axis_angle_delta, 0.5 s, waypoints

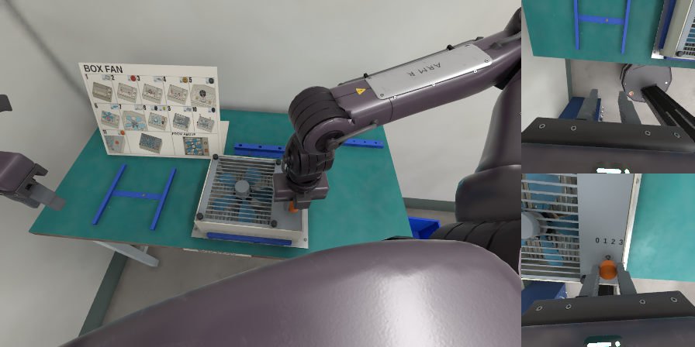R 311 -173 143, 0 0 -100, -26 -97 0, 27. L 397 284 297, 0 0 -100, -42 -91 -1, 33. Base. Camera 121 -21 652, 51 -17 -85, -32 -95 0

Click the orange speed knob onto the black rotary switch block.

right position: 0.8 -0.3 -0.7; gripper: 1.3
left position: 0.0 0.0 0.0
base: 0.0 0.0 0.0
